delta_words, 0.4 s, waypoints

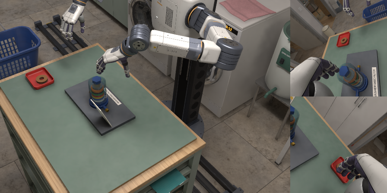R -287 909 1332, 0 100 0, -56 0 -83, 66, tips 15 6 124, 21 87 125, 4 88 126, -12 88 122, -28 90 109. L -91 880 1044, 0 100 0, 94 0 -33, 90, tips 15 6 125, 21 -99 125, 4 -100 126, -13 -100 122, -28 -98 105. Base. Camera 2024, 2 70 72, 100 -3 0

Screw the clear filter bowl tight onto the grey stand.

R right 0 close 1t500500500i500500500m500500500r500500500l501500500 L right 37 up 13 near 14 ccw 10t501501500i500500500m500500500r500500500l500499500
